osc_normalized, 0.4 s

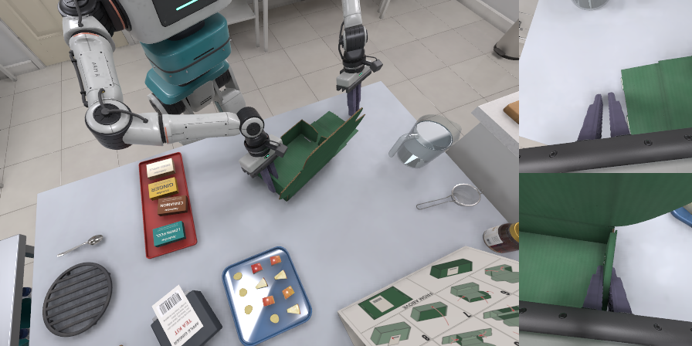R 573 -101 780, 35 1 -94, 1 -100 0, 9. L 561 327 790, 34 1 -94, 2 -100 0, 12. Base. Camera 800 -339 1496, -36 29 -88, 68 73 -4

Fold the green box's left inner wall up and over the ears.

[0.000, 0.000, 0.000, 0.000, 0.000, 0.000, 1.00, 0.006, -0.082, -0.093, 0.000, 0.000, 0.000, 0.38, 0.000, 0.000, 0.000]
